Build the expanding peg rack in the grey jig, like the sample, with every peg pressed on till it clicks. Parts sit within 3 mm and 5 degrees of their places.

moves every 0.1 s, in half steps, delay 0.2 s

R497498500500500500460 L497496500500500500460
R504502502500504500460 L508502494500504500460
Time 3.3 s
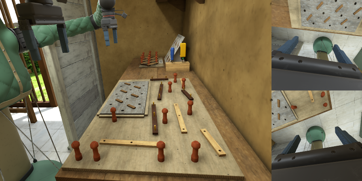C522 R438519369500600500477500403110e364480268 L464525487500600500477500403110e417490602

R515510506500510500460 L524512489500510500460
R531524511500518500460 L547524479500518500460
R548536516500526500460 L571534470500526500460
R560544522500532500465 L586542463500532500500e555508447
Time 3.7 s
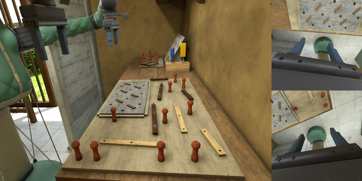C522 R441521370500600500470500405062e367480269 L469528485500600500470500405051e420491600

R563548525502536499500 L592546461500534500500
R564548526500536497500 L594546462500536497500
R563548525500536497500e558516538 L592546461500536497500
R563548525499536498500e556512540 L593546460500536497500
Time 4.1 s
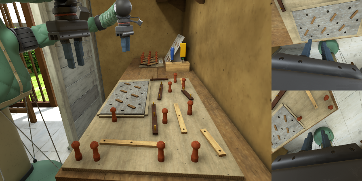C522 R455532375499600500447500415027e378483275 L488538477499600500448500414030e430493589

R563546525500536500500e559518543 L593544460499536498500
R564548523502536499500e555522541 L594546462499536498500
R567548524502538499500 L596546460500536497500
R564548523500536497500 L593548460500536497500e551524419
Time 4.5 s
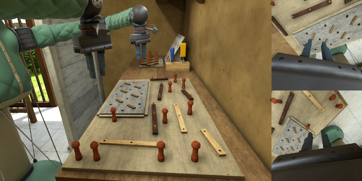C522 R469542381499600500427499432027e388485283 L509548469499600500428499431030e441497576

R564548526500536497500 L593546460499536498500e552520411
R563548525499536498500 L596546463500536497500e550524408
R565548525500538500500 L596544460500536497500e549532401
R565548525502538499500 L596544460500536497500e545534399
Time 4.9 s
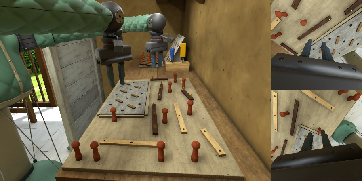C522 R483553386500600500412500453027e398489292 L529559462499600500413499452030e450501561

R564548523500536497500 L594546462499536498500e541534394
R564546523500536497500 L590544463499534498500e538534389
R563548525499536498500 L586540463500534497500
R561544523499534498500 L571530470500528497500
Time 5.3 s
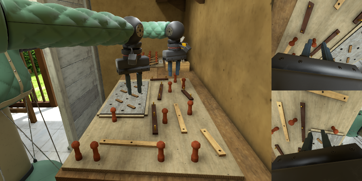C522 R497564391500600500402500479027e408494302 L549570454499600500403499476030e458506542

R557540524500532497500 L548522477500520497500
R545534518502526499500 L527508489500510497500
R533522513502518499500 L509498495
R517510505499510498500
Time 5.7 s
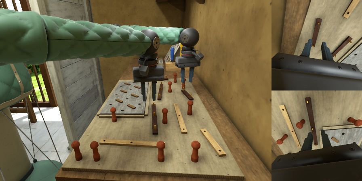C522 R510573396500600500400500502027e415499313 L561576449499600500400499491030e461510529

R504502502499504498500
hold
hold
hold
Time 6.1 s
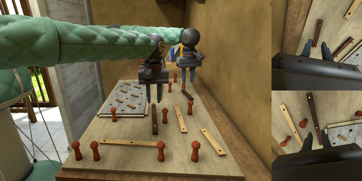C522 R512575397500600500400500507027e417500315 L561575449500600500400500491030e461510529

hold
R497496500
R494494499 L494492499
hold
R496494498
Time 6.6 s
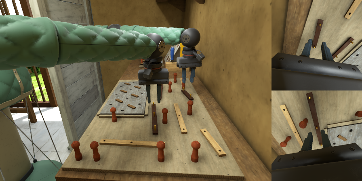C522 R512575397500600500400500506027e417500315 L561575449500600500400500491030e461510529

hold
hold
R499514498 L498512497
R499532498 L498530497
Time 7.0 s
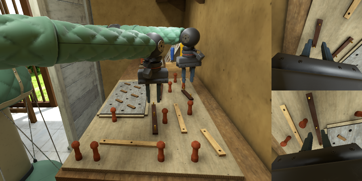C522 R512575397500600500400500506027e417500315 L561575449500600500400500491030e461510529

R499552498 L497550500500502500500e505534468
R499560498 L497560500e504538469
R497558500 L497556500e506536465
R497548500 L497548500
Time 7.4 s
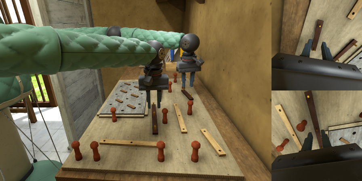C522 R512585397500600500400500506027e417505315 L561585449500600500400500492030e461514528

R499528498502502499500 L497530500
R496524498 L496520501
L497506500
hold
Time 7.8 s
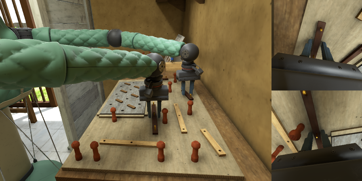C522 R512593397500600500400500507027e418510316 L561593449500600500400500492030e461518528

hold
R497496500500500500473 L497496500500500500470
hold
hold
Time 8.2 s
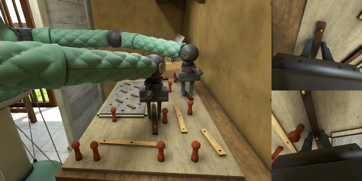C522 R512593397500600500400500507026e418510316 L561593449500600500400500492030e461518527

R498498497
hold
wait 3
R494482505500496500500 L497476500
R487466513500492500500 L493456501500498500500
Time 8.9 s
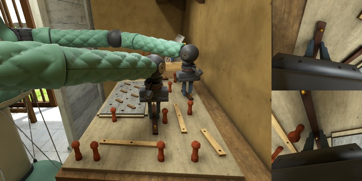C522 R512593397500600500400500507019e418510316 L561594449500600500400500492019e461518527

R475456533500484500500 L480430510500494500500
R462460552500476500500 L466420522500492500500e496472524
R455470566500468500500 L447420539500486500500e488466553
R451482571500464500500 L431436551500480500500
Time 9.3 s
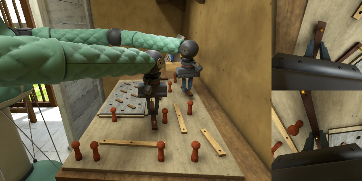C522 R509588402500600500400500499019e418506316 L559584450500600500401500489019e460513534

R450490572500464500500 L418458561500476500500
R450496572500464500500e520502538 L414476562498476501500
R450498569500464500500e520504538 L408490564500474503500e465502586
R451496571500464500500 L408496564500474503500e462500581
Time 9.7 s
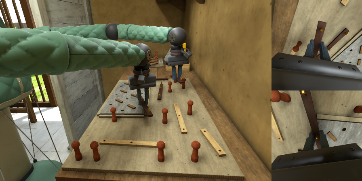C522 R499584416500600500403500474019e420504321 L544573462501600500403501475019e453508555

R450494569501466502500 L408494564501474502500e459500578
R449502568501466502500 L407502566501474502500e457508575
R453498567500466500500 L409498566501474502500
R460496559500470500500 L409500566500474503500
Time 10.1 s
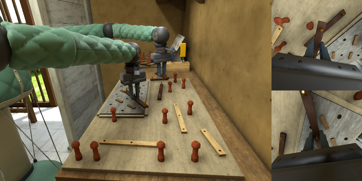C522 R489585431500600500413500450019e423504327 L526572475501600500409501458019e442507575

R466496544500478500500 L409508566498474501500
R477498528500484500500 L411516565500474500500e443514570
R487496513 L424530555501478502500e452512553
L438544544501482502500
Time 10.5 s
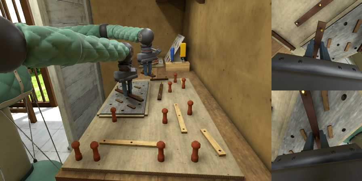C522 R482584443500600499424500434019e426504332 L508574489501600499419500441019e429508592

L460548526
L481534512500496500500
L494520502
hold
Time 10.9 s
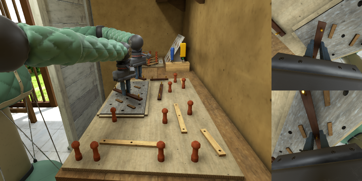C522 R481584444500600500426500433019e426504332 L497583497500600500425500433019e423511599

hold
hold
hold
hold
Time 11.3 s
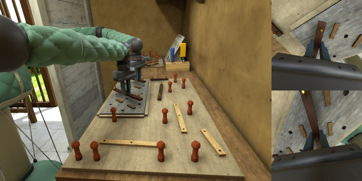C522 R481584444500600500426500433019e426504333 L497585498501600500426500433019e422511599

L498496497
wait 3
R497508500 L499506498
R498518501 L500516500
R498522501 L498522501
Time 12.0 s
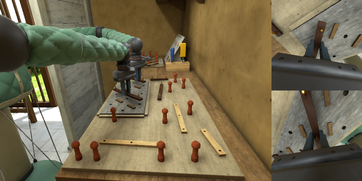C522 R481585444500600500426500433019e426505333 L497585497501600500426500433019e423512599

R500516500502500499500 L497518500
R499512498 L496510498500500500500
R498506497 L498504497
R496504498 L499502498
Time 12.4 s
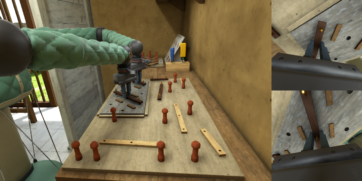C522 R481589444500600500426500433019e426507333 L497589498500600500426500433019e423513599

L499502498
hold
hold
hold
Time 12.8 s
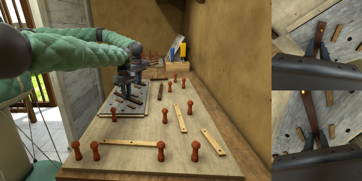C522 R481591444500600500426500433019e426508333 L497591498500600500426500433019e423514599

R499498498500500500511 L497496500500500500511
hold
R497498500
hold
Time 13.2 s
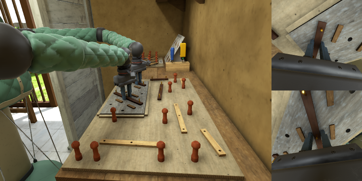C522 R481591444500600500426500433030e426508333 L497591498500600500426500433022e423514599

R497494500 L498494497
R499478498 L497478500
R503458500500502500500 L497458502
R516434508500510500500 L497430510500498500500e501478502
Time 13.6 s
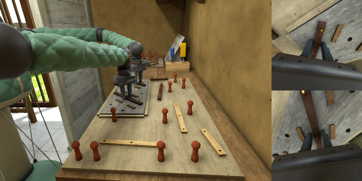C522 R481589444500600500426500433030e426508333 L497589498500600500426500433030e423513599

R530424515500520500500 L496412521e492470506
R547438521500528500500 L495406542500496500500
R557466527500534500500 L494418563500494500500
R562486530500538500500 L494440576500492500500
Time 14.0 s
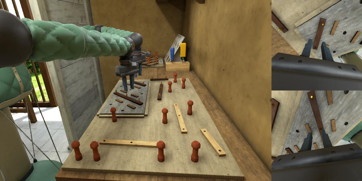C522 R488577447500600500418500443030e427502337 L496573503500600500427500432030e419508603

R566494529499538498500e521508570 L494460581501492502500
R563498529499536498500e520510571 L495480565501494502500
R563496529500538497500e520514574 L496490544500496500500
R563498529502538499500e519518579 L494496522
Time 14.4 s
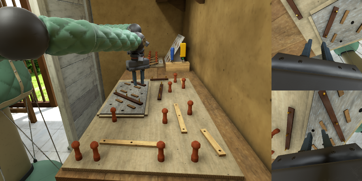C522 R501575454500600500406499467030e431501349 L496565518500600500430499428030e409506610

R563498529502538499500 L495496507502498499500
R563496529499538498500
R561496529499536498500
R557496527502534499500
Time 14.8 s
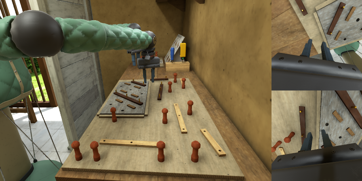C522 R516575460500600500400500494030e434503363 L495565521500600500432500427030e407507612

R553496525502532499500
R539496518499524498500
R524498511499516498500
R511496504500508497500
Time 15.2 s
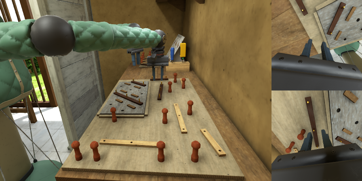C522 R527575466499600500401499516030e436505377 L495565521500600500432500427030e407506612

hold
hold
hold
R499512498
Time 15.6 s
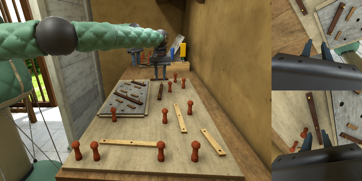C522 R528575466500600500402500520030e436505379 L495565521500600500431500427030e407506612

R499530498
R497550500
R496558498
R496558498
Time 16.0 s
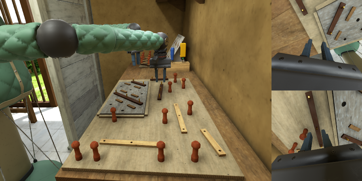C522 R529581467500600500402500520030e436508380 L495565521500600500432500427030e407506612

R498546497
R496532498
R496520498
R499506498
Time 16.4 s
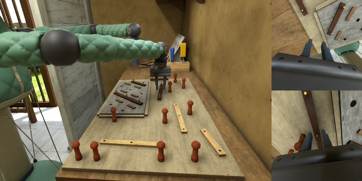C522 R528592466500600500402500520030e436514381 L495565521500600500432500427030e407506612

hold
hold
R497496500500500500470
hold
hold
